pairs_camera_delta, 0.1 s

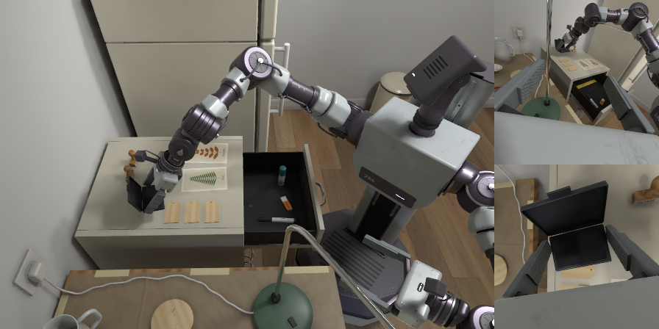R -291 93 965, -57 65 50, -24 -72 65, 94. L 226 196 661, -80 -39 46, 60 -58 55, 104. Camera 1664, 0 -66 -75

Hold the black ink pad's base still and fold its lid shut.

R: position x=+28 y=+2 z=-8 rotation rx=-0.9 ry=-6.9 rz=-7.2 grip=-9 | L: position x=+0 y=+0 z=+0
